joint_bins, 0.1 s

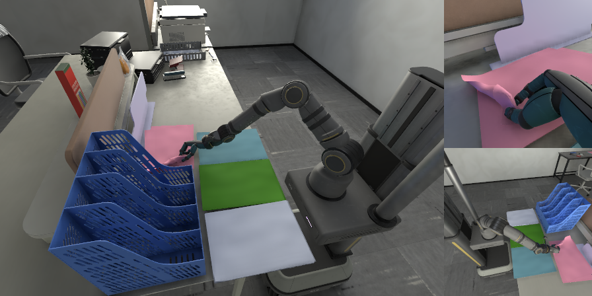R joints 59 50 28 96 116 23 -89, 596 -236 12, 63 53 -56, 64 -77 0, 0, tips 15 32 103, 15 46 103, 5 38 53. Torso joints 397. Camera 573 419 687, -16 -71 -69, -98 20 2

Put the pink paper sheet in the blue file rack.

129 121 130 135 138 127 124 0 128 128 128 128 128 128 128 128 128 128
